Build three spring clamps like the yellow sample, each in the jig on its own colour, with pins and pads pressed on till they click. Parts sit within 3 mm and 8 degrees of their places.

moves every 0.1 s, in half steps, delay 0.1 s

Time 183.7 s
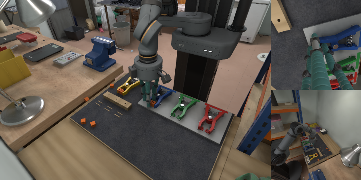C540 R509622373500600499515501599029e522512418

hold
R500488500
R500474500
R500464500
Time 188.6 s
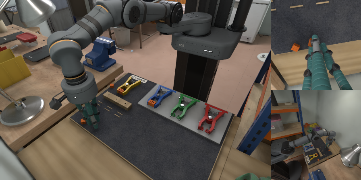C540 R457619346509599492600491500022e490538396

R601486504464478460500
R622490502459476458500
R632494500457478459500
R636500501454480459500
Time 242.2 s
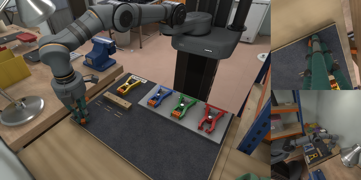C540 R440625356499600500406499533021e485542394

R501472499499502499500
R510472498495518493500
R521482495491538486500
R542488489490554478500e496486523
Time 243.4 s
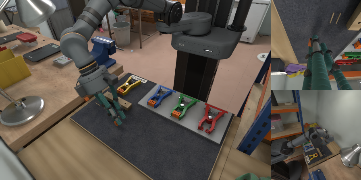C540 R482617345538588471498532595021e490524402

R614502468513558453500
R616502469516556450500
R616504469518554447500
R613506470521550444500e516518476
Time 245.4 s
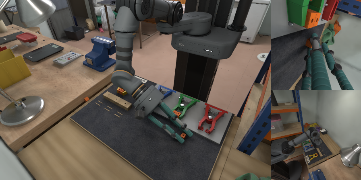C540 R536623330569550447573457553030e499533389

R500474500498492517500
R501478501499484534503
R501480501500476548500
R499484504502468558500
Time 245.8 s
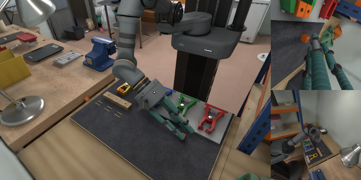C540 R536617330561565454574474562033e507519391

R496488504505458566500
R495494503508452569500
R493500502512446567500
R493506502518442564500
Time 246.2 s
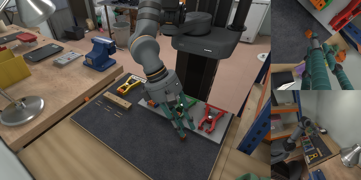C540 R536615331538588472558501581033e519508390

R492512500520444558500
R493518502523450550500
R495522503521464537500
R496524502514476523500
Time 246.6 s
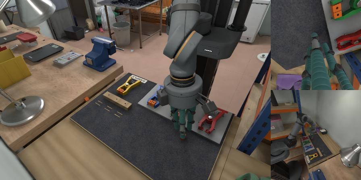C540 R535617331508600494521504598033e536505380

R496516502508488512500
hold
hold
R500510503
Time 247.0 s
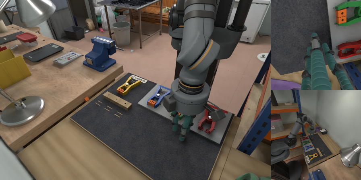C540 R534620331500600500514500599033e541508375

R500520503
R500518503
R500512500
R500506500
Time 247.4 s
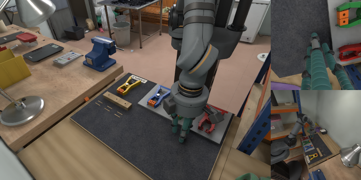C540 R534624332500600500514500599033e540509374

R500504500
hold
hold
R500500500500500500476
hold
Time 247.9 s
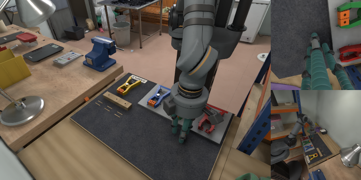C540 R534624332500600500514500599033e540510374

hold
hold
hold
hold
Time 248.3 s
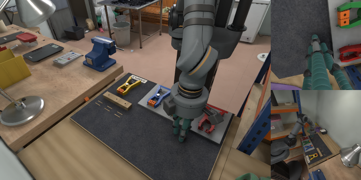C540 R534624332500600500514500599022e540510374

hold
hold
hold
hold
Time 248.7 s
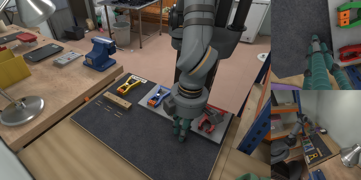C540 R534624332500600500514500599021e540510374

R500488500
R503476503
R522468509
R545470516
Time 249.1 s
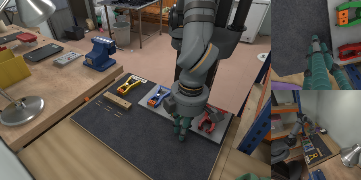C540 R535621332500600500514500599021e542507376

R565472523
R577480528
R565492523
R543504517
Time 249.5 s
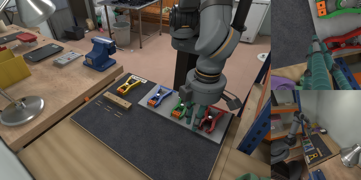C540 R547616336500600499514501599021e549502380

R522508509
hold
R500500500501500499500
hold
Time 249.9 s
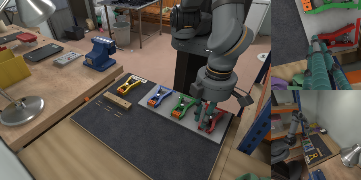C540 R553617339500600500514500599021e552501380

hold
hold
R500504500
R501506499
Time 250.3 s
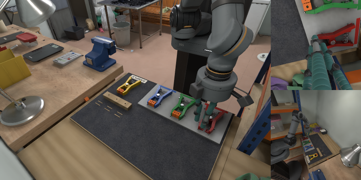C540 R553616339500600500514500599021e552501380

R501508499
R499508499
R499508501
R499508501
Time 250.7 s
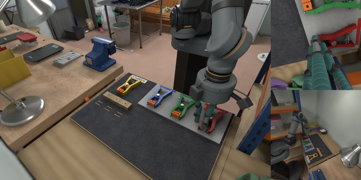C540 R553618338500600500514500599021e552502379

R500510500
R500510500
R500508500
R500508500
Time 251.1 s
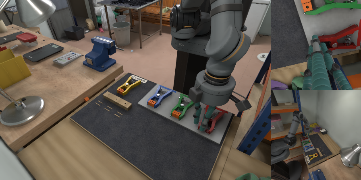C540 R553620338500600500514500599021e552503378

hold
hold
hold
R500506500
R500510500
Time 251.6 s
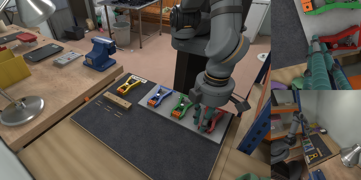C540 R553621338500600500514500599021e552504378

R500512500
R500518500
R500524500
R500528500
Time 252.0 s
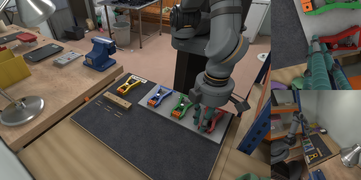C540 R553622338500600499514501599021e552504377

hold
hold
R500530500
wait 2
R500516500
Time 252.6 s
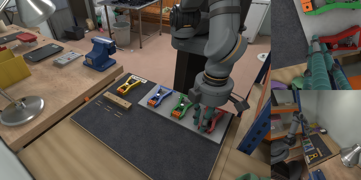C540 R553622338501600499514501599021e551504377

R500504500
R500502500
hold
hold
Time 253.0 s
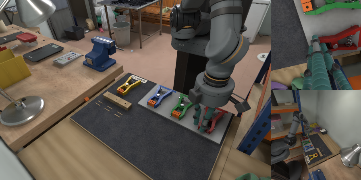C540 R553622338500600500514500599021e552504377

hold
R500490500
R500478500
R500468500
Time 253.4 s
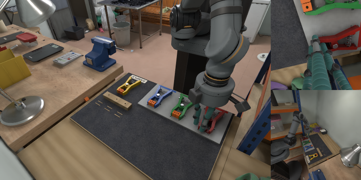C540 R553621338500600500514500599021e552503378

R499468499501504499500
R497480497500524492500
R497494495501548484500
R495500490503568476500
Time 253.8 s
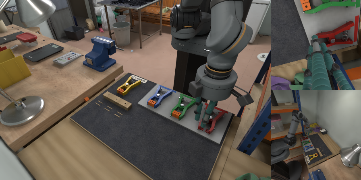C540 R553615338504600500526499597021e549501381

R494502486506580473500e452516500
R492504482510586471500
R492506482515588468500
R492506479521586468500
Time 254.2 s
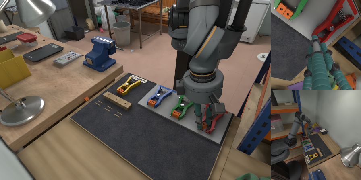C540 R552615336521598498570486570021e542504380

R492508476524584468500
R492508476529582467500
R490508478533580466500
R490508478538578467500
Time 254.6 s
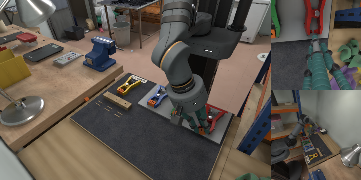C540 R550617331543590495590458511021e531510376

R490510478542576465500
R493512478546570466500
R490512478550568465500
R492512482551562467500
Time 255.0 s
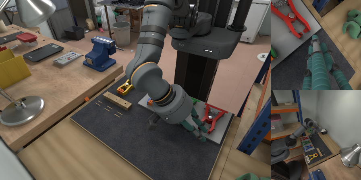C540 R548619325564577492559445441021e519525370

R494512486545552471500
R497518489536538478500
R498520493522522487500
R500514497510510495500
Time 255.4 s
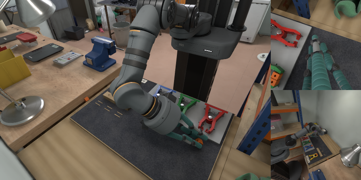C540 R546622323574566490525458413021e514534368

hold
hold
R500502500500500500510
R500502500500500500509
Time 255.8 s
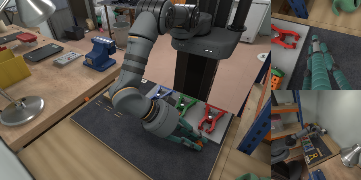C540 R546623322575565489520462410021e513536368

hold
hold
hold
hold
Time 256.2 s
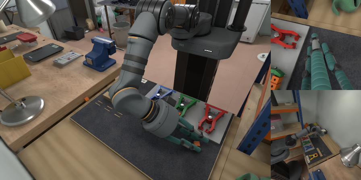C540 R546624322575565489520462410030e513536368

R500486500
R500472500
R500462500
R500460500497496500500
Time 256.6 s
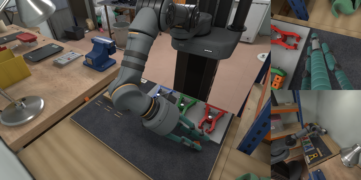C540 R546620323575565489520462410030e514534368

R500474500485484511500
R500490500470470522503
R503498500461456529500
R501498501457446536500
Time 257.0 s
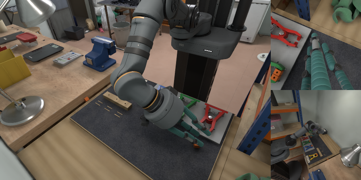C540 R546615323569571490538452421033e517527370

R501498501457440539500
R501498501458434538500
R501500501463430539500
R501500501468428539500e547468510
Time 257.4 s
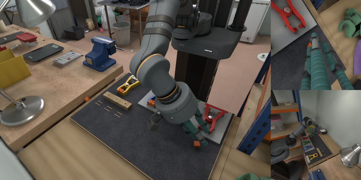C540 R546615323550586493580450467033e526517371

R501500501472426537500
R499500501476426535500
R500502503482424535500
R501502501486422536500
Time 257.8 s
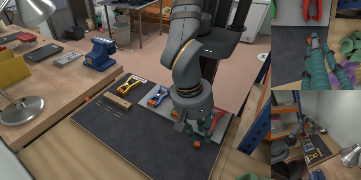C540 R546614323527596496593475526033e536511373

R503502500492426533500
R501502501496438529500
R501504501498450523500
R500504500501464514500
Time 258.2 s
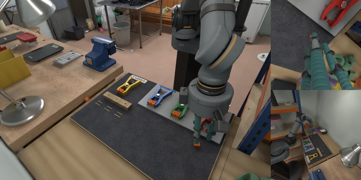C540 R547615323505600499570497571033e546508372

R500502500502482507500
hold
hold
R505512497
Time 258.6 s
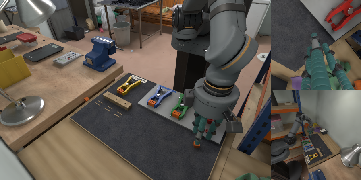C540 R547615323500600500561500579033e549508372

R511524494
R508532494
R503532497
R500530500
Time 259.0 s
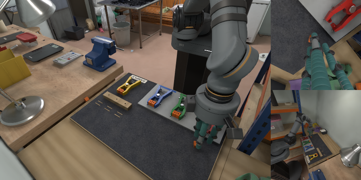C540 R548621322500600500561500579033e550511369

R499526501
R501516501
R500506500
R500502500
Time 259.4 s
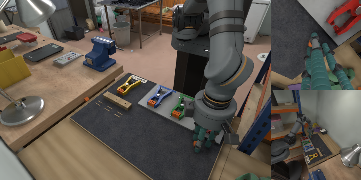C540 R548625322500600500561500579033e550513367

hold
R500500500500500500476
hold
hold
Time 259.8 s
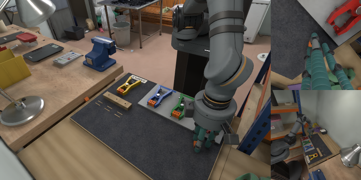C540 R548625322500600500561500579029e550514367

hold
hold
hold
hold
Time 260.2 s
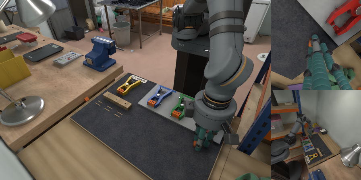C540 R548625322500600500561500579022e550513367

hold
hold
hold
R500486500
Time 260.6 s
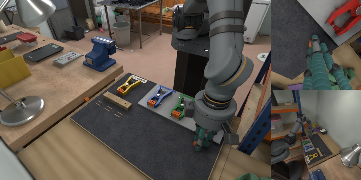C540 R548625322500600500561500579022e550513367

R500474500500500497500
R499478501499500483500
R496490502497500465500
R493496502493500448500
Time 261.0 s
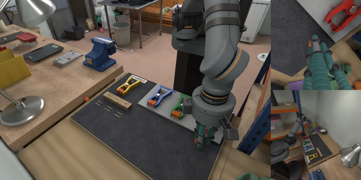C540 R548621322512599499561493579022e544512369

R493498502491502435500
R494498500489502426500
R496498496487500419500
R494500495487500421500
